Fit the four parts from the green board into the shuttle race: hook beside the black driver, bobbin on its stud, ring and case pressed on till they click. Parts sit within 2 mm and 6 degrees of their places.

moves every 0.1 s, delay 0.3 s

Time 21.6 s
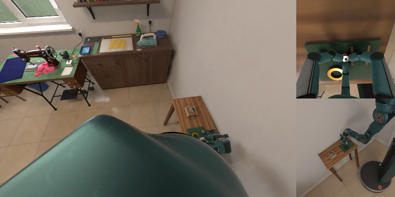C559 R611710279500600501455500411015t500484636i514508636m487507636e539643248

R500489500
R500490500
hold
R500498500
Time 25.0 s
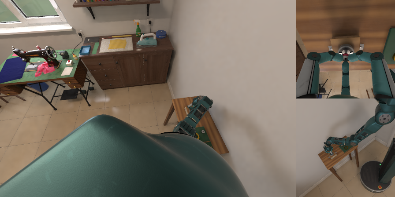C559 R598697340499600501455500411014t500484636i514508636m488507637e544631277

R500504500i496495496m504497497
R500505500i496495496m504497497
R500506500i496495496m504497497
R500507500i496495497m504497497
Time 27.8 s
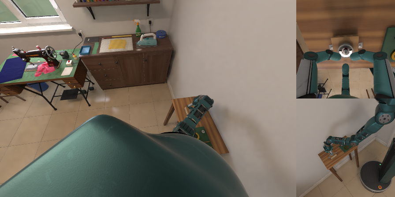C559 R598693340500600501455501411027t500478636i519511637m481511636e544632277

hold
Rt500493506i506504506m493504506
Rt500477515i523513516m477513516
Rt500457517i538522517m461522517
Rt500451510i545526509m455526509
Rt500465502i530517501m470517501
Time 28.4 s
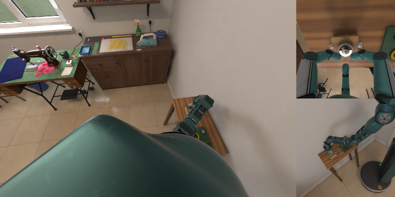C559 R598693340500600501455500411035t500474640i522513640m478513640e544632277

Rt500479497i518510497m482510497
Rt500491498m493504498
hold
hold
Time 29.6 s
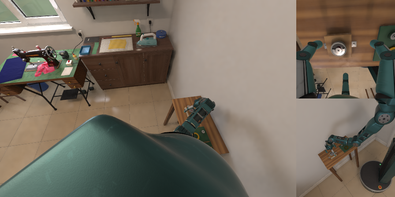C559 R597693329500600501455501411129t500429653i564537653m437536653e539639267

R497505451499500500500t500506500i490494500m510494500
R497506451t500508500i490494500m510494500
R497506453t500508500i490494500m510494500
R497508459t500508500i490494500m510494500
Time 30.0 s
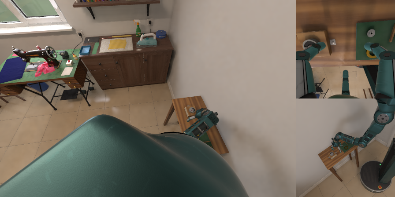C559 R596695308500600501455501411106t500435653i552530653m449529652e531645255

R498511468t500508500i491495500m504497500
R499513481t500509500i496497500m504497500
R500513492t500510500i497498500m503498500
R500508498t500503500m501499500
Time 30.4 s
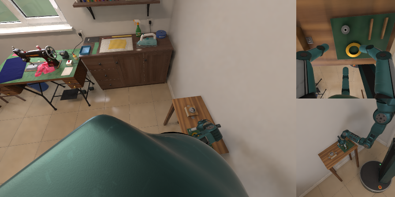C559 R594698290500600501455501411081t500445653i540523653m461523653e525647248

Rt500503500i493496499m506496499
Rt500502500i499499500m501499500
Rt500505500
Rt500502500i501500500m501500500
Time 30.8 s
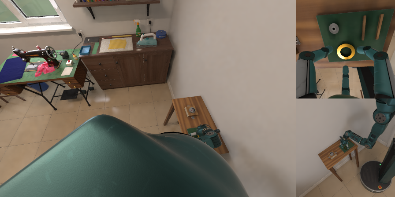C559 R594702286500600501455500411071t500453653i536521653m463521653e524647247

Rt500505499i495497499m506497499
Rt500502500i501501500m499500500
hold
hold
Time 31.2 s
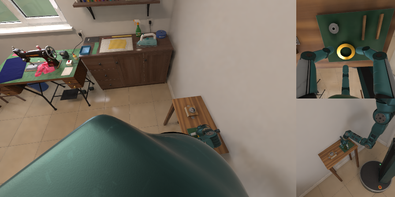C559 R594702286500600501455500411065t500457653i534520653m466520652e524647247

hold
hold
hold
R500506499
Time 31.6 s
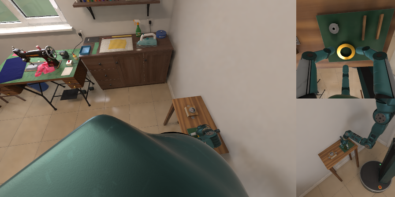C559 R594702286500600501455500411065t500459653i535520653m465520652e524647247

R500512498
R500514498
R500511499
R500506500
hold
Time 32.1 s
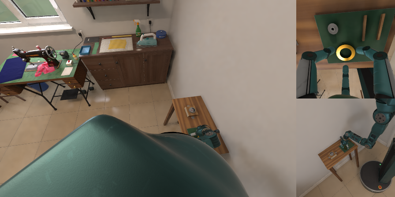C559 R594705285500600500455500411065t500459653i535520653m465520652e524647246

hold
Rt500503500i497498500m502499500
Rt500505500i495497500m504498500
Rt500505500
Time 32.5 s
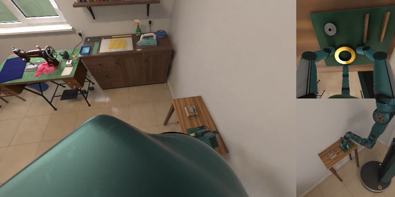C559 R594708285500600501455500411065t500459653i535520653m465520652e524647246

Rt500506500i495497500m504498500
Rt500505500i495497500m504498500
Rt500506500m504498500
Rt500501500i499499500m501500500
R500501500t500508497i491495496m508495497
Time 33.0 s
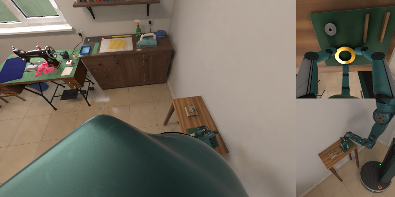C559 R594708285500600501455500411053t500465653i530517653m469518652e524647246

Rt500514495i482490493m517490494
R500500500t500519492i477487489m522487490
R500499500t500515495i482490493m517490494
R500500501t500508498i488493496m512493496
R500499501t500510497i487492495m513493495
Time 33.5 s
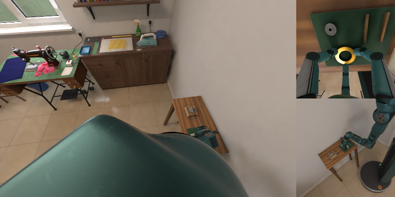C559 R594707285500600501455501411039t500473651i524514651m475515651e525647247

R500498500i485492494m514492494
R499497500t500511496i484491493m515491494
R500494500t500512495i483490492m516491493
R500492500t500513495m517490492
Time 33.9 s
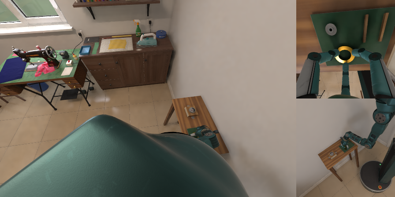C559 R594707285500600500455500411039t500472651i524514651m475515651e524647246

R500490500t500514494i481489491m518489491
R500489500
R500492500
hold
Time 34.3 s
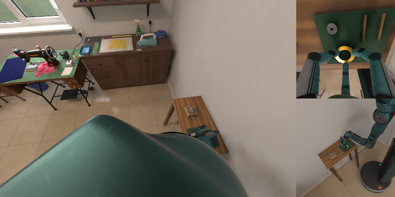C559 R594704285500600501455500411039t500472651i524514651m475515652e524647246

hold
hold
R501495510
R502489522500500499500
R502483534
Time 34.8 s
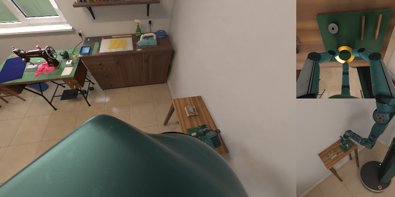C559 R594702285500600501455500411040t500472651i524514652m475515652e524647246

R502481541500500498500
R503480546
R503483548501500498500
R503487550
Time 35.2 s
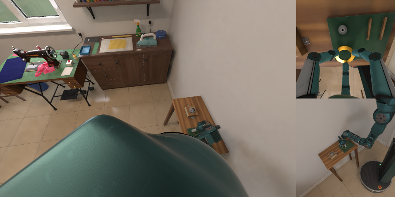C559 R595697296501600500455501411040t500472651i524514652m475515651e528646251

R503492551501500498500
R503496551
R503500549501500498500
R502504542
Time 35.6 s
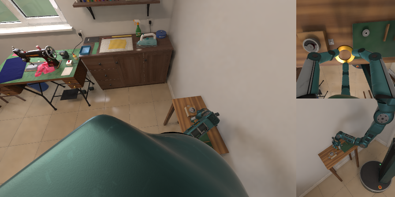C559 R596690316503600501455502411040t500472651i524514652m475515651e535642262

R502508533501500498500
R501511520
R500512508
R500508501
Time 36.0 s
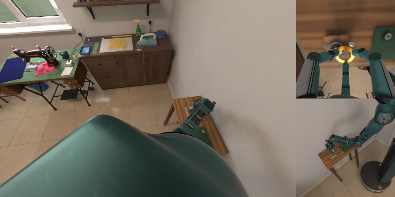C559 R598691335505600501455503411040t500472651i524514652m475514651e540635273

hold
hold
hold
hold
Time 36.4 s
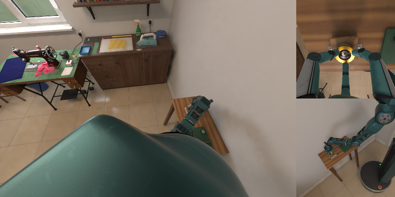C559 R598695339507600502455504411040t500472651i524514652m475514651e541635275

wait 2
R499502500
R498503501499500500500
R498504501
R500503501
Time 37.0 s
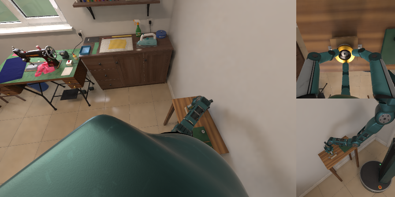C559 R598695339507600502455505411040t500472651i524514652m475514651e541635275

R501503500
R502501500
R502501500500500502500
R502501500500500504500
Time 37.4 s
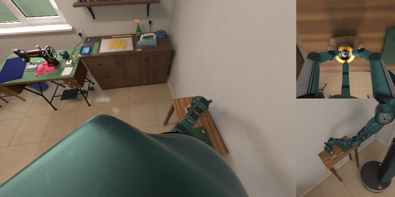C559 R598697339507600501455504411040t500472651i524514652m475514651e541634275

R502502500499500504500
R502502500499500504500
R501504500
R500505500
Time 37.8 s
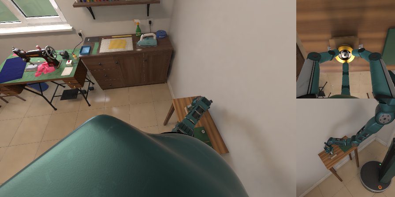C559 R598698339502600500455501411040t500472651i524514652m475514651e543632277

R500505500
hold
hold
R501503500
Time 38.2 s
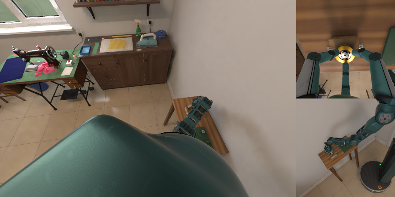C559 R599698340500600500455500411040t500472651i524514652m475514651e545631278

R501501500
R501500500
R501499500
R501498500
hold
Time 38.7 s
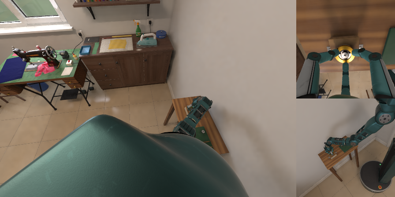C559 R598698339500600500455500411040t500472651i524514652m475514651e544632277

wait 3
R501499500t500512495i484491492m516491493
Rt500501498i495497497m505497497
Rt500489501i509505501m492504501
Rt500485501i514508501m488507501
Rt500486501i515509501m486508501
R499501500t500493500i508505500m492505500
Rt500498500m497502500
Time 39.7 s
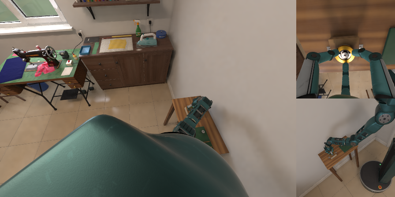C559 R598698339500600500455500411047t500467651i527515652m472516651e544632277

hold
hold
hold
Rt500498501i502501501m499501501
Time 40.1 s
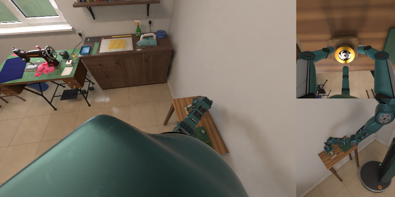C559 R598698339500600500455500411071t500457652i538522652m462522652e544632277

Rt500488503i510506503m490506503
Rt500476504i523513503m478513503
Rt500468501i530517500m470517500
Rt500473498i525514497m475514497
Rt500482497
Rt500491497
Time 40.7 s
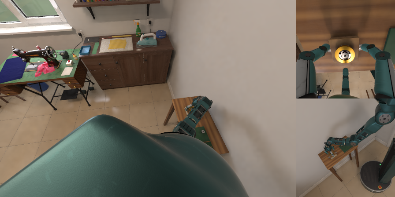C559 R598698339500600500455500411118t500433656i559534656m442534656e544632277

hold
Rt500500499
R501496498500499500500t500511500i495497500m505497500
R502489494t500514500i490494500m510494500
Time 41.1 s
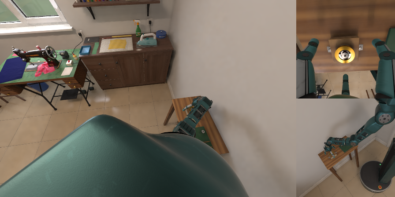C559 R598698339500600500455500411148t500415652i572542653m428542653e544632277

R504487487500496500500t500512500i490494500m510494500
R506491480500493500500t500507500i491495500m509495500
R507497475500491500500t500505500i490494500m510495500
R507500474500490501500t500504500i490494500m510494500
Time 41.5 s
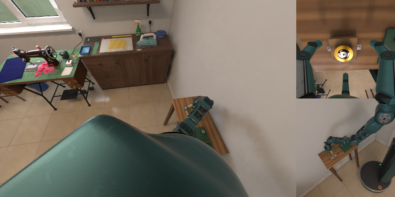C559 R599695337500600500458500409129t500428653i563537653m437537653e544633275

R507502475500490501500t500505500i490494500m509495500
R508502476500490500500t500507500i490494500m510494500
R508504475500490500500t500508500i490494500m510494500
R507504474500490500500t500508500i490494500m510494500
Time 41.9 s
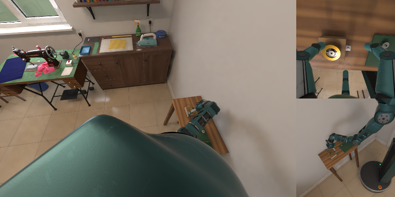C559 R602694327500600501471501404107t500434653i552530653m448530653e544635269

R508503474500490500500t500508499i490494495m510494496
R508503475499490500500t500508500i490494491m510494491
R508504475499490501500t500508500i490494486m510494487
R507504475500491501500t500511497i490494488m510494488
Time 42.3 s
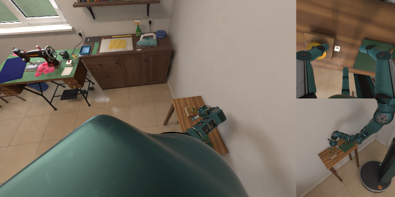C559 R605695316500600501485501401082t500444652i539523652m460523652e546637263

R507504475500491500500t500512492i490494492m510494492
R507505475500490500500t500511489i491495497m510494496
R507507476500490500500t500512488i491495500m508495499
R508509477500490500500t500511492i490494500m510494500
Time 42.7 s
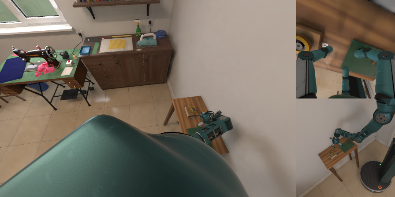C559 R608697305500600501499501400052t500458649i526515637m473515638e548637259

R506511482500492500500t500509495i494496500m506496500
R504512489500494500500t500506498i495497499m505497499
R501511495t500505500i497498500m504498500
R500505498499499500500t500504500
